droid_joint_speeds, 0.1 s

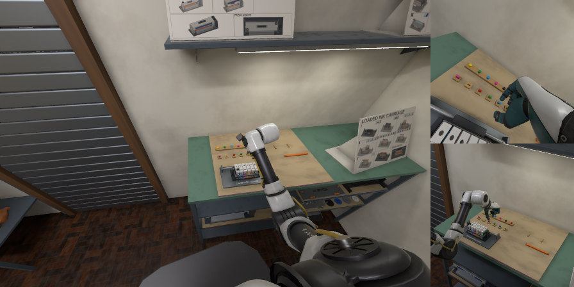R joints 20 21 102 14 -84 14, 529 -358 115, 2 1 -100, 98 -19 1, 14, tips 15 26 125, 15 67 125, 7 43 74, -9 41 66, -22 39 60. Torso joints 398. Base. Camera 76 -31 665, 69 -22 -69, -31 -95 0

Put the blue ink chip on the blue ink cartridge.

[0.24, -0.03, -1.11, 0.05, 0.83, -0.34, 0.86, 0.000, 0.000, 0.000, 0.000, 0.000, 0.000, 0.000, 0.000, 0.000, 0.000, 0.000, 0.000, 0.000, 0.000, 0.000, 0.000, 0.000, 0.000, 0.00]
